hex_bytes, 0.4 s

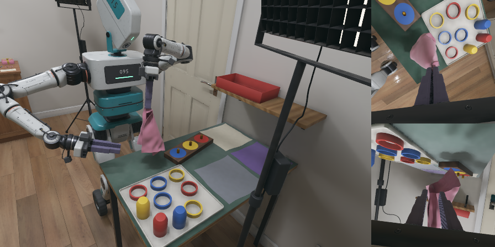R -262 576 779, 95 23 19, -20 0 98, 26. L -134 382 838, -5 98 -21, 28 -18 -94, 3. Base. Camera 723, 4 48 88, 100 -8 0

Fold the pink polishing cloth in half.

7E2810875853801811CB98048178097F582F49DF5E800800800
